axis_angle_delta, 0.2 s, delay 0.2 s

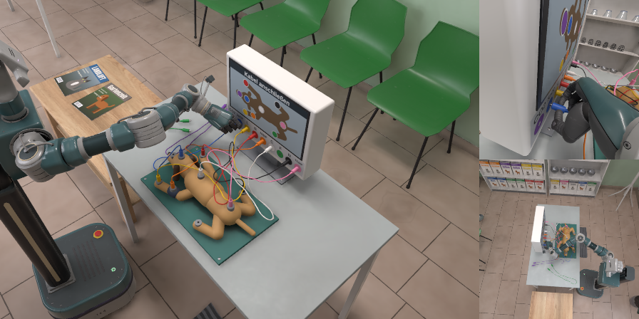R 743 -193 114, 54 -14 -83, 19 -94 28, 1, tips 17 35 105, 18 58 108, 6 45 63, -10 43 56, -22 42 51. Base. Camera 146 -1198 1209, 35 58 -74, 86 -51 0

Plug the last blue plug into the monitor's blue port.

position: 1.0 0.6 0.1; rotation: 0.11 -0.17 0.98 0.3; gripper: 0.0; thumb: 0.5 2.5 -1.6; index: 0.6 -2.5 -2.0; middle: 0.0 0.0 0.0; ring: 0.0 0.0 0.0; little: 0.1 0.0 0.0
base: 0.0 0.0 -0.1
